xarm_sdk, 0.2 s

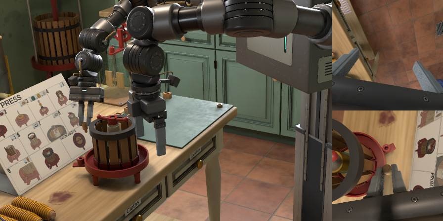R 584 -419 164, 31 38 -87, 77 -64 0, 17. L 594 152 331, 0 0 -100, 0 100 0, 110. Base. Camera 1072 1261 916, -39 -83 -39, -89 45 -6
right.set_servo_cartesian([583.7, -419.3, 163.8, -179.8, -29.0, 50.4])
right.set_gripper_position(128)
left.set_servo_cartesian([594.3, 151.5, 330.8, -180.0, 0.0, -180.0])
left.set_gripper_position(850)
base.move(0.0, 0.0, 0.0)

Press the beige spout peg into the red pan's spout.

right.set_servo_cartesian([599.8, -409.0, 157.1, -179.9, -33.0, 59.4])
right.set_gripper_position(2)
left.set_servo_cartesian([594.1, 151.6, 330.6, -180.0, 0.0, -180.0])
